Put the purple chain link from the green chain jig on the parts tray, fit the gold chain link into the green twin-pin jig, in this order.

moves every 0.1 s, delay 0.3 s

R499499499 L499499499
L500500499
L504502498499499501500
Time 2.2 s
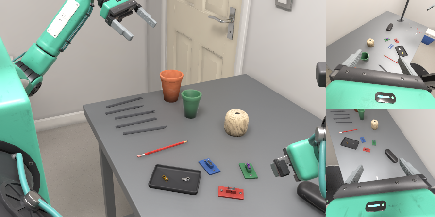C530 R561585359516566573594467510110e536617258 L487578504573553457444510418110e390615498

L510506495497499503500
L517510492495498505500
L524515489494497507500e521504499
L531519485493497509500e527506498
L537521481492496510500
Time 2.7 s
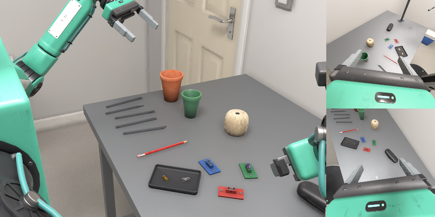C530 R561585359516566573594467510110e536617258 L492581503571554456445503416110e393615498

L541524476492495512500
L545525470493495514500
L548526464495495515500e541497497
L549527460496494516500e543494496
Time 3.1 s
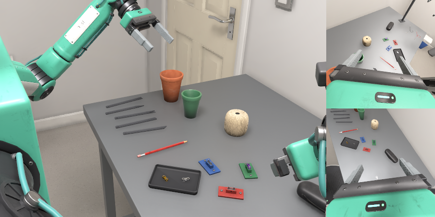C530 R561585359516566573594467510110e536617258 L506590496566559453450487414110e405617497

L549527456498493516500e545492494
L547525453501492515500e546489493
L543524452504492515500e545486492
R499499499 L539523454506492514500e544483490
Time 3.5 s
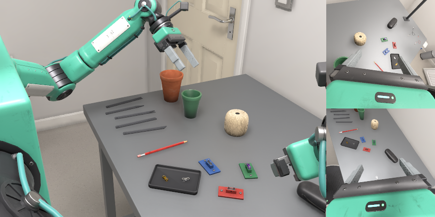C530 R561585359516566573594467510110e536617258 L527602480553570453462470412110e424615495

L535521456508491512500e542481489
L531520460509490509500e539481488
L527518465510491507500e536479488
L522515470511491506500e533477488
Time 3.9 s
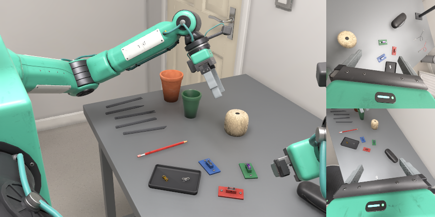C530 R561585359516566573594467510110e536617258 L548614456540585466483471406110e443607491

L518512476512492504500e529478488
L515510481511493502500e524481489
L512507486509493501500e520484490
L508505491508495500500e516485492
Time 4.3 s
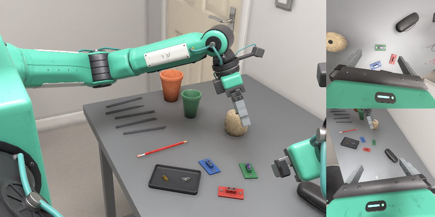C530 R561585358516566573594467510110e536617257 L559622443534593486498486401110e458598486

L506503494506497500500e512489493
L503501496503498500500e508494495
L500500498
L499499501501499499500
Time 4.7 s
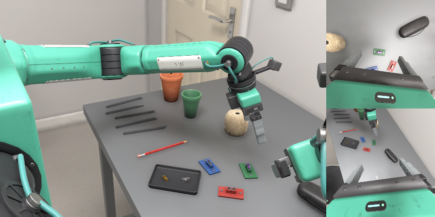C530 R561585358516566573594467510110e536617257 L564625438534594501506499400110e465591482

hold
L498499500500500500500
hold
L499503500500500500460
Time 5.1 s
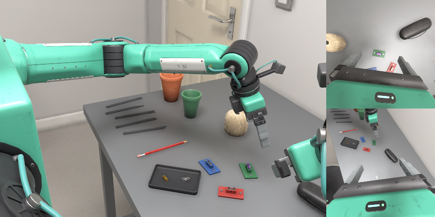C530 R561585358516566573594467510110e537617258 L564625437534594503507500400110e465591482

L499510500500500500460
L498519500499500500460
L498528501499501500460
L497532502500501500469
L497531501
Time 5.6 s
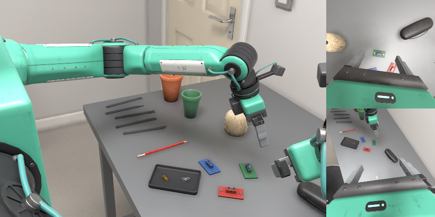C530 R561585358516566573594467510110e537617258 L564629437534594503507500400071e465593482

L498526500
L498518500
L499510499
L499504500
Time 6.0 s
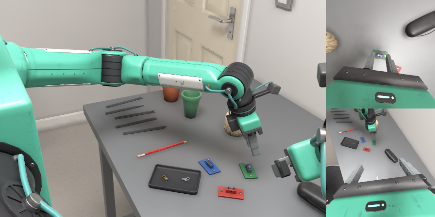C530 R561585359516566573594467510110e537617258 L564643437534594502506500400033e463599481

L499501500
L498500501
hold
hold
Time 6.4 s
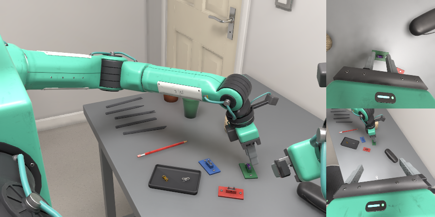C530 R561585358516566573594467510110e537617258 L564647437534594502506500400033e463601481

L499499500
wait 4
L498498500
hold
L498498501
hold
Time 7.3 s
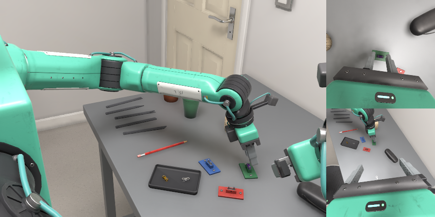C530 R561585358516566573594467510110e537617258 L563647437534594502506500400033e462601481

hold
L499504499
L499508499
L499510499
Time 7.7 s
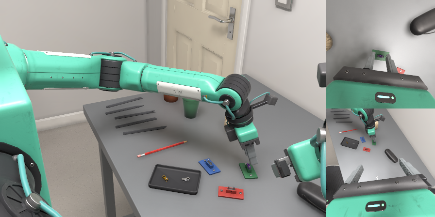C530 R561585358516566573594467510110e537617258 L563647437534594502506500400033e462601481

L499509500
L499507500
L498504501
hold
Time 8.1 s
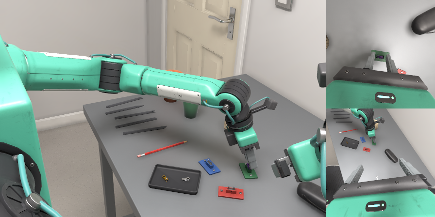C530 R561585358516566573594467510110e537617258 L563652437534594502506500400033e462603480

hold
L499499500500500499467
hold
hold
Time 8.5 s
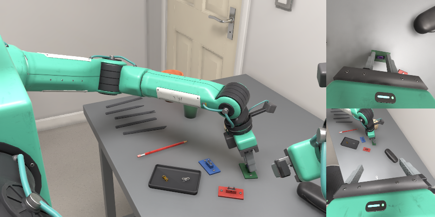C530 R561585358516566573594467510110e537617258 L563653437534594502506500400033e462603480

hold
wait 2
L499496501
L499492501
L499488500
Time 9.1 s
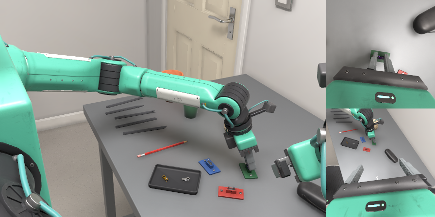C530 R561585358516566573594467510110e537617258 L563652437535594502506500400020e462604480

L498486500500499500500
L496482499500495500500
L492479498500490500500
L480480494500486501500
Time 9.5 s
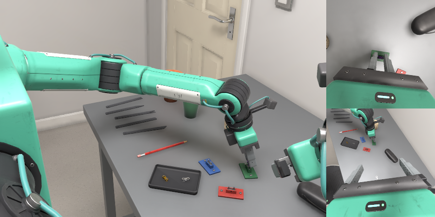C530 R561585359516566573594467510110e537617258 L563647437534594502508500400020e462602481

L468484491500483501500
L462491489500482501500
L459498488499482501500
L459500488499482501500
